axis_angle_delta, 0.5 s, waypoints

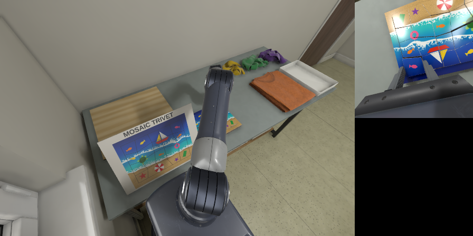R 469 -435 842, -37 -2 -93, -3 100 -1, 49. Base. Head -29 53. Camera 7 116 1590, 53 -29 -80, -48 -88 0

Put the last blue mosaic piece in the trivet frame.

position: -0.1 0.1 -0.3; gripper: 4.3
base: 0.0 0.0 0.0
